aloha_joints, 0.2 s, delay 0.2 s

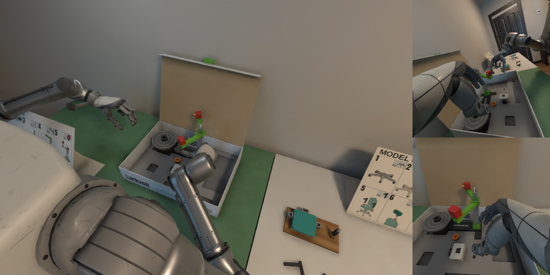R joints 5 30 -37 132 4 -71 78, 511 -118 999, 16 54 -83, 97 -25 3, 60, tips 12 13 134, 26 90 136, 7 89 136, -11 43 71. L joints 18 60 -22 119 110 -50 -34, 507 187 1067, -8 -53 -84, -39 79 -47, 50, tips 13 -18 134, 25 -84 135, 7 -84 135, -11 -43 72. Torso joints 874. Base. Camera 19 -368 1678, 65 26 -72, 39 -92 2
[0.314, 1.042, -0.388, 2.077, 1.925, -0.868, -0.589, 0.48, 0.013, -0.018, 0.134, 0.025, -0.084, 0.135, 0.007, -0.084, 0.135, -0.011, -0.043, 0.072, 0.083, 0.517, -0.643, 2.302, 0.065, -1.231, 1.357, 0.58, 0.012, 0.013, 0.134, 0.026, 0.090, 0.136, 0.007, 0.089, 0.136, -0.011, 0.043, 0.071, 0.874, 0.000, 0.000, 0.000]

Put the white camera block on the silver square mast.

[0.378, 0.958, -0.396, 2.034, 1.947, -1.001, -0.874, 0.48, 0.013, -0.018, 0.134, 0.026, -0.084, 0.135, 0.007, -0.084, 0.135, -0.011, -0.044, 0.072, 0.071, 0.478, -0.723, 2.083, 0.166, -0.897, 1.224, 0.59, 0.012, 0.011, 0.134, 0.026, 0.090, 0.136, 0.007, 0.089, 0.136, -0.011, 0.044, 0.071, 0.874, 0.000, 0.000, 0.000]
